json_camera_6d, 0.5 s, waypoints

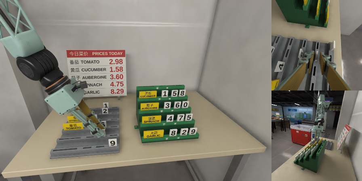R -161 172 588, 48 77 42, 12 41 -90, 22. Base. Camera 456, 1 -91 -41
{"arm": {"position": [-0.161, 0.172, 0.588], "rotation": [0.867, -0.486, -0.108, 0.120, 0.414, -0.902], "gripper": 0.022}, "base": [0.000, 0.000, 0.000]}

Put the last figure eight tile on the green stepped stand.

{"arm": {"position": [-0.160, 0.172, 0.588], "rotation": [0.868, -0.485, -0.107, 0.120, 0.414, -0.902], "gripper": 0.000}, "base": [0.000, 0.000, 0.000]}
